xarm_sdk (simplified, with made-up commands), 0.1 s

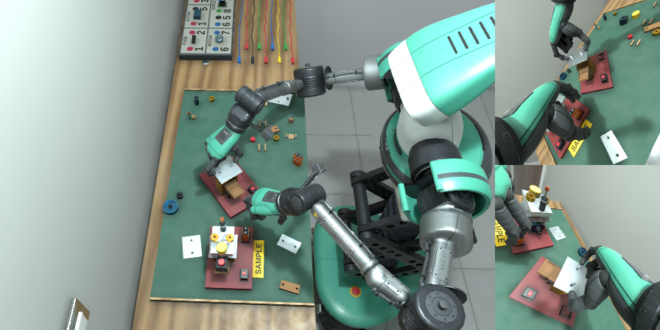R 578 35 128, -3 2 -100, 81 59 -1, 40, tips 14 10 114, 15 85 114, 6 45 63, -10 43 56, -22 42 51. L 459 178 124, 0 1 -100, -86 50 0, 63, tips 15 -7 124, 24 -86 125, 7 -85 125, -10 -40 66, -22 -39 60. Base. Camera 496 733 1157, 1 -57 -82, -100 -2 0
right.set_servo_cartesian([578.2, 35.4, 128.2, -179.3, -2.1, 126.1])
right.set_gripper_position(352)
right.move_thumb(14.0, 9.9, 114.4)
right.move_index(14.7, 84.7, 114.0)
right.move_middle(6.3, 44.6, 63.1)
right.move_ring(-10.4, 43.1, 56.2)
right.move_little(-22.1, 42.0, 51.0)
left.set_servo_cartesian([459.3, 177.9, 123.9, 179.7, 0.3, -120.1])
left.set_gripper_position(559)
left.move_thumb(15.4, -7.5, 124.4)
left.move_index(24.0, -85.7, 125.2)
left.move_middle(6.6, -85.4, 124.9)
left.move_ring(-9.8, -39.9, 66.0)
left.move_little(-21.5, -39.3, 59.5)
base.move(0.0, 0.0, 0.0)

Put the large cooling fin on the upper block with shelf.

right.set_servo_cartesian([578.5, 35.5, 127.8, -179.3, -2.1, 126.1])
right.set_gripper_position(218)
right.move_thumb(14.3, 22.8, 112.3)
right.move_index(17.0, 70.3, 111.3)
right.move_middle(6.3, 44.7, 63.1)
right.move_ring(-10.7, 42.6, 55.7)
right.move_little(-21.4, 41.2, 50.9)
left.set_servo_cartesian([459.2, 178.1, 124.1, 179.7, 0.3, -120.1])
left.set_gripper_position(560)
left.move_thumb(15.4, -7.6, 124.4)
left.move_index(23.9, -85.9, 125.2)
left.move_middle(6.6, -85.1, 124.9)
left.move_ring(-9.8, -39.9, 66.1)
left.move_little(-21.4, -39.4, 59.5)
base.move(0.1, 0.0, 0.0)
